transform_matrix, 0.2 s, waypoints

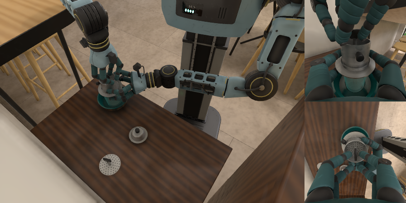R 362 -255 159, 0 0 -100, -97 25 0, 15, tips 19 -14 131, 19 17 131, -19 12 130, -19 -11 130. L 355 -269 94, 48 -87 -7, -88 -48 0, 52, tips 19 34 130, 19 -34 131, -19 -38 131, -19 38 131. Base. Camera 748 77 654, -54 -25 -80, -36 93 -5
right matrix: -0.253 -0.967 -0.001 0.362 -0.967 0.253 0.004 -0.255 -0.003 0.001 -1.000 0.159; gripper: 0.015; thumb: 0.019 -0.014 0.131; index: 0.019 0.017 0.131; middle: -0.019 0.012 0.130; ring: -0.019 -0.011 0.130
left matrix: 0.034 -0.876 0.481 0.355 -0.055 -0.482 -0.874 -0.269 0.998 0.003 -0.065 0.094; gripper: 0.052; thumb: 0.019 0.034 0.130; index: 0.019 -0.034 0.131; middle: -0.019 -0.038 0.131; ring: -0.019 0.038 0.131
base: 0.000 0.000 0.000

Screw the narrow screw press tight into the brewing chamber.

right matrix: 0.406 -0.914 0.000 0.350 -0.914 -0.406 0.006 -0.255 -0.005 -0.002 -1.000 0.159; gripper: 0.032; thumb: 0.019 -0.024 0.130; index: 0.019 0.024 0.131; middle: -0.019 0.023 0.131; ring: -0.019 -0.023 0.131
left matrix: 0.036 -0.875 0.482 0.354 -0.059 -0.484 -0.873 -0.269 0.998 0.003 -0.069 0.095; gripper: 0.038; thumb: 0.019 0.008 0.124; index: 0.019 0.009 0.113; middle: -0.019 0.009 0.114; ring: -0.019 -0.008 0.113
base: 0.000 -0.001 0.001
